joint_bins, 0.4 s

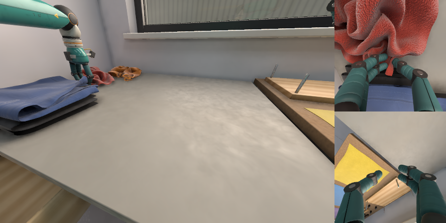R joints 133 80 -94 128 99 -80 31, 432 -193 1014, 24 -4 -97, 70 70 14, 35, tips 0 -26 145, 12 26 147, -12 25 147. L joints 75 64 -42 49 -109 90 -99, 592 516 819, 0 7 -100, -13 -99 -7, 9, tips 0 12 146, 12 -14 147, -12 -13 147. Torso joints 423. Base. Head 14 32. Camera 188 22 979, 83 21 -52, 25 -97 0

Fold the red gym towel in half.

128 128 128 128 128 128 128 70 128 128 128 128 128 128 128 128 128 129 128 128 125 128 128 126 0 128 130 128 128 132 128 128 132 128 128 128 128 128 128 128
